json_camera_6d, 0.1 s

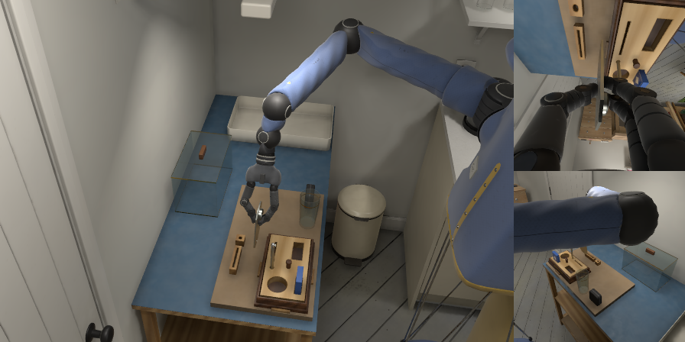R 5 149 1699, -12 97 20, 99 13 -8, 0, tips 0 -12 176, 15 10 178, -15 8 178. Base. Camera 1463, 2 -75 -66
{"arm": {"position": [0.005, 0.149, 1.699], "rotation": [0.105, -0.190, 0.976, 0.988, 0.135, -0.080], "gripper": 0.000, "thumb": [0.000, -0.012, 0.176], "index": [0.015, 0.010, 0.178], "middle": [-0.015, 0.008, 0.178]}, "base": [0.000, 0.000, 0.000]}

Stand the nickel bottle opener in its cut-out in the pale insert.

{"arm": {"position": [0.053, 0.159, 1.717], "rotation": [0.112, -0.183, 0.977, 0.990, 0.105, -0.094], "gripper": 0.000, "thumb": [0.000, 0.007, 0.167], "index": [0.015, -0.004, 0.172], "middle": [-0.015, -0.007, 0.171]}, "base": [0.000, 0.000, 0.000]}
